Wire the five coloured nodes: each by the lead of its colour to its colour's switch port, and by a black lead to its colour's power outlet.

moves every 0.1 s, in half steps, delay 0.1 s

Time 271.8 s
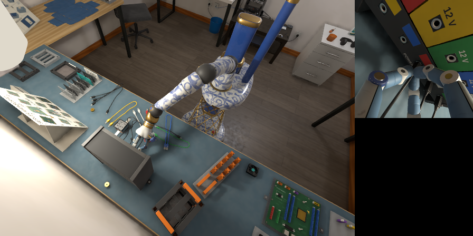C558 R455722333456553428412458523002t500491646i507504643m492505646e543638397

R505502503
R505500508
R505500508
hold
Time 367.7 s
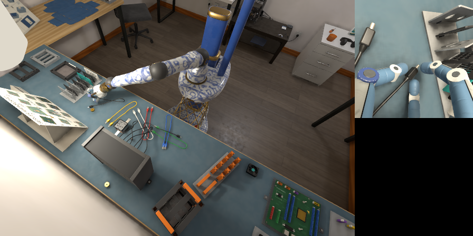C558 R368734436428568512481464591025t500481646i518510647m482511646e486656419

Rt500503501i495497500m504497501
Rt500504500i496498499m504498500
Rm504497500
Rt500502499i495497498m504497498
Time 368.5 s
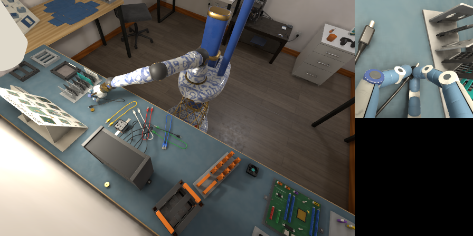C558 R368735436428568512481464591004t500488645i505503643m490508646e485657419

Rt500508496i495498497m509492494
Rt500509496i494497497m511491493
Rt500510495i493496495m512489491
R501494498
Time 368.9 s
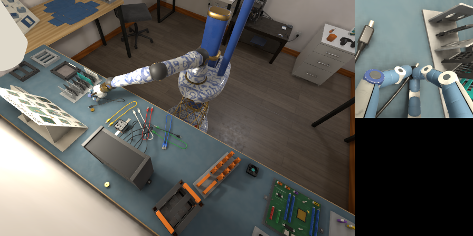C558 R368735436428568512481463591004t500488645i504503643m490508646e485657419

R501480498
R501460498t500508496i496498498m510490493
R506442499500498500500t500506497i500500501m507491495
R513424498
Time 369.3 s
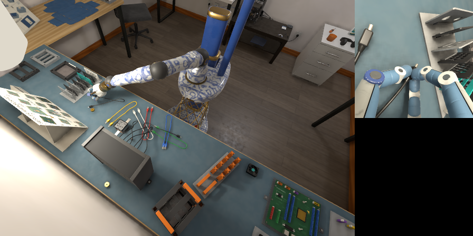C558 R368729436428569512480464591003t500488645i503502642m490507646e487652418

R523408497500498500500m507491494
R535398496500496500500t500508496i499499499m508490493e546424490
R549394497501492498500t500509495i497498498m510489492e555414494
R560398494501492498500t500510494i496497497m511489491
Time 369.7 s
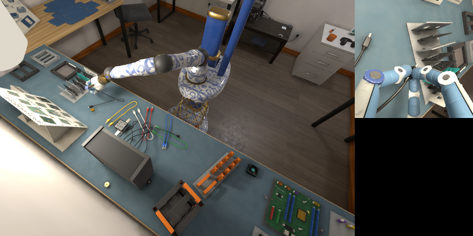C558 R374710435428568510478464590004t500488645i504502642m489507646e496636417

R568404492500492500500t500511494i495496497m512488491
R575408489500490500500
R576410488501490498500
R576410488503490499500
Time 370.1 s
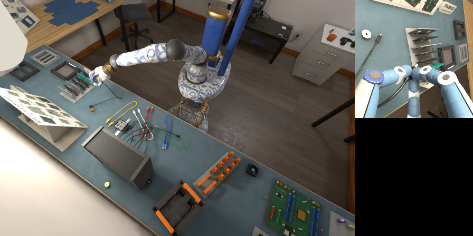C558 R389690433427568504471464589003t500488645i503502642m489506645e512617420

R575408485503490499500
R568402485500490500500
R559398484500490500500
R552394485501492498500e569474510
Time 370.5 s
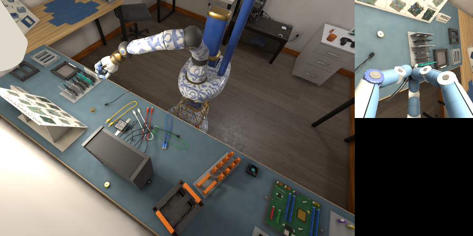C558 R402673430427568500465463586003t500488645i503502642m489506645e526608422

R544390485501492498500i497497497m511487491e560482506
R538388484500492500500e549484509
R533390480500492500500e539486512
R529398480500492500500e529490511
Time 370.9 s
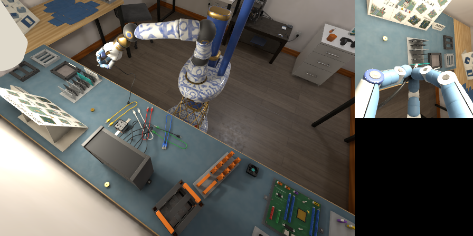C558 R413648427427569494459464584003t500488645i503502642m489506645e541602426

R524410480502494501500i498497499
R520424482502494501500
R517438484500496500500
R512452491t499512494i498498499
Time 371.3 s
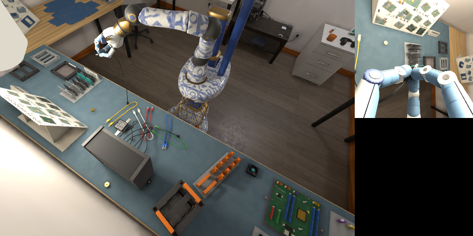C558 R418630423428569492456463582003t500488645i503501642m489506645e544600428

R510466492500498500500t499509496i503501502m507490494
R504478493
R502490497500498500500t499509495
Rt499509495
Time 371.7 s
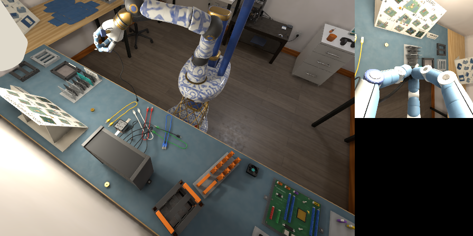C558 R420624422428569491455463581005t500488645i505502643m489506645e544600428

hold
hold
hold
Rt499509495i499499499m508490494
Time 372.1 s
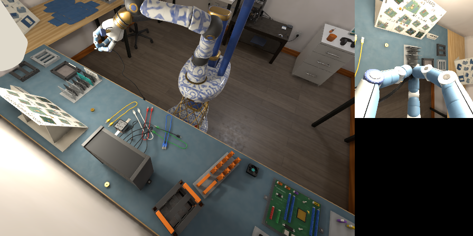C558 R420624421428569490454463581005t500488645i506502644m489506645e544600428

hold
hold
hold
hold
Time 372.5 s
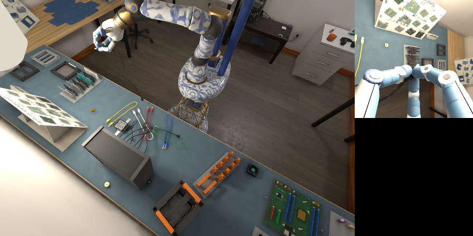C558 R420624421428569490454463581005t500488645i506502644m489506645e544600428

hold
hold
hold
hold
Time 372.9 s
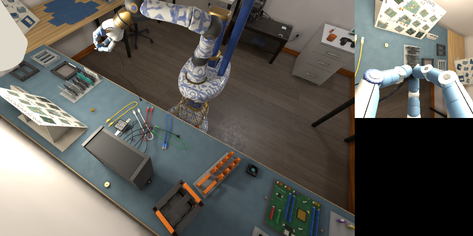C558 R420624421428569490454463581005t500488645i506502644m489506645e544600428

hold
hold
hold
hold
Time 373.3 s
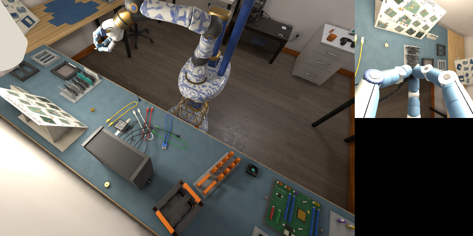C558 R420624421428569490454463581005t500488645i506502644m489506645e544600428

hold
hold
hold
hold
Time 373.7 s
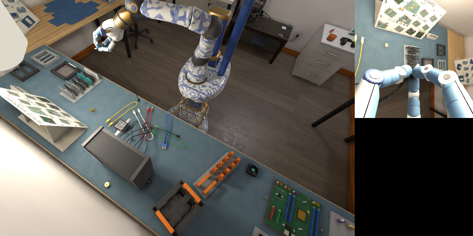C558 R420624421428569490454463581005t500488645i506502644m489506645e544600428

hold
hold
hold
hold
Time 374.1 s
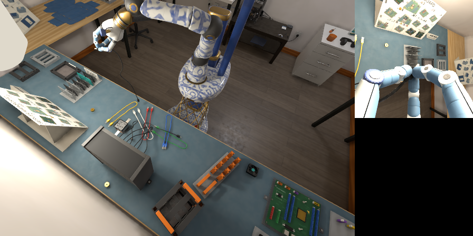C558 R420624421428569490454463581005t500488645i506502644m489506645e544600428

hold
hold
hold
hold
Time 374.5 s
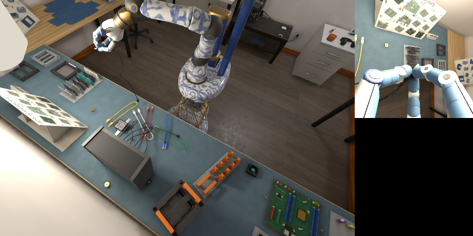C558 R420624421428569490454463581005t500488645i506502644m489506645e544600428

hold
hold
R520500486500496500500t499508496i498500499
R542498474500494500500
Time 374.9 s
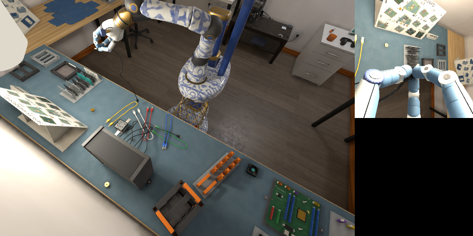C558 R420624421428569490454463581005t500488645i506502644m489506645e546599428

R552496469500492500500
R554496465500492500500
R570498454500488500500t499508496
R591498439500484500500t499508496e579514497
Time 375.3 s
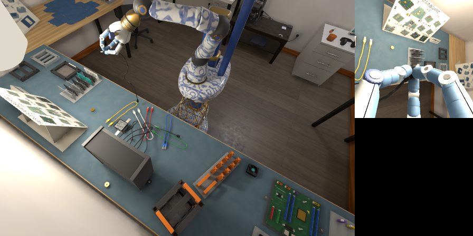C558 R431624414428568486449463578005t500488645i505503643m489506645e557600429

R605496428500482500500t499509495m509490494
R610496420500482500500t499510495i496498498m510489493
R611496415500480500500t499511494i495497497m511488492
R611498411500480500500t499512494i494497497m512487491
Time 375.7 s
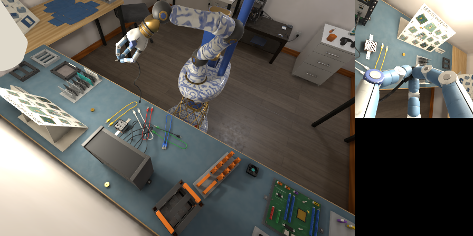C558 R453623398430568476440463571005t500488645i505502643m489506645e575604429

R609500407500478500500t499512494
R603500404500478500500t499512493
R600498402498478499500
R596500397498478499500
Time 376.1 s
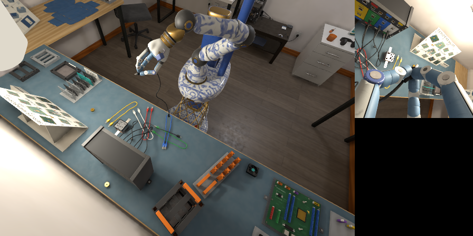C558 R475623378434567466430462561004t500488645i504502643m489506645e588610430

R591500394500476500500t499511494i497498498
R583500391500476500500
R575502384498476499500t499511494m512486491
R566504381498478499500t499512494
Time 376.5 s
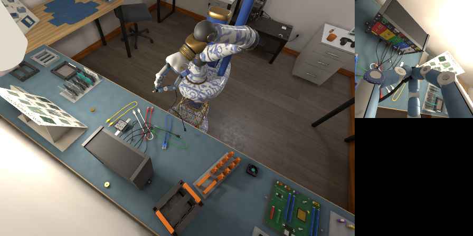C558 R493622355440566456422462549004t500488645i504502643m489506645e591613428

R553504380498478499500t499512494e476514459
R541506380498478499500t499512494
R528510378498478499500t499512493i497499498
R519514380498478499500t499512493
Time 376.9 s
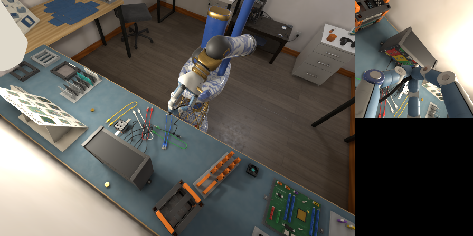C558 R504623330447566447415462537004t500488645i504502643m489506646e583616418

R511516390497480501500t499512493
R506520403497482501500t499512494i498499499m511487491
R502526424497486498500t499511494
R501532442497488498500t499512494
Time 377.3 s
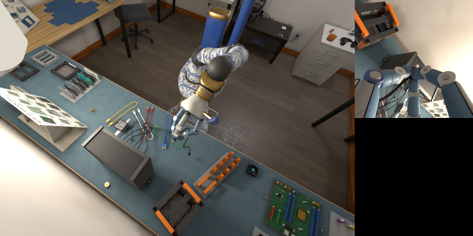C558 R507627308454566441412461526004t500488645i504502643m489506646e571621408

R500538462t499512494m512486491
R497544477t499512494e507522488
R498556492500498500500t499510495i500499500m510488493e525522494
R498572499t499508496i502501501m508490494
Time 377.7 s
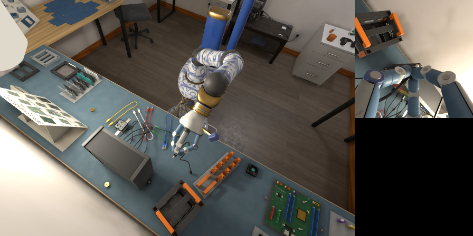C558 R507636300456566438410462523004t500488645i504502643m489506646e572626405

R498584508t499509496
R495594516t499509496
R489600529t499506496i502501501m506492495e545512514
R485604540t499507496i495498497m508492494
